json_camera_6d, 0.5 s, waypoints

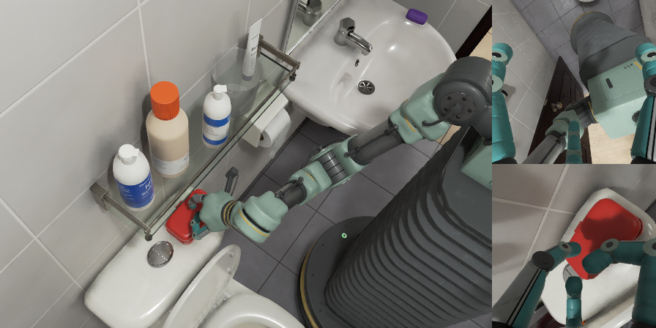R -125 100 1131, -62 -5 78, 51 73 46, 10, tips 0 1 146, 16 9 109, -17 10 108. L 506 130 498, -10 46 88, -80 -56 20, 142, tips 0 82 147, 71 -41 147, -71 -41 147. Camera 1955, 10 -46 -88
{"right": {"position": [-0.125, 0.100, 1.131], "rotation": [0.588, -0.686, 0.429, 0.515, 0.726, 0.455], "gripper": 0.010, "thumb": [0.000, 0.001, 0.146], "index": [0.016, 0.009, 0.109], "middle": [-0.017, 0.010, 0.108]}, "left": {"position": [0.506, 0.130, 0.498], "rotation": [-0.590, 0.688, -0.423, -0.801, -0.563, 0.203], "gripper": 0.142, "thumb": [0.000, 0.082, 0.147], "index": [0.071, -0.041, 0.147], "middle": [-0.071, -0.041, 0.147]}}

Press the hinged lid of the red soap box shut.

{"right": {"position": [-0.031, 0.139, 1.062], "rotation": [0.590, -0.684, 0.428, 0.514, 0.727, 0.454], "gripper": 0.010, "thumb": [0.000, 0.000, 0.147], "index": [0.016, 0.009, 0.109], "middle": [-0.017, 0.010, 0.109]}, "left": {"position": [0.506, 0.132, 0.498], "rotation": [-0.591, 0.687, -0.423, -0.801, -0.564, 0.202], "gripper": 0.142, "thumb": [0.000, 0.082, 0.147], "index": [0.071, -0.041, 0.147], "middle": [-0.071, -0.041, 0.147]}}
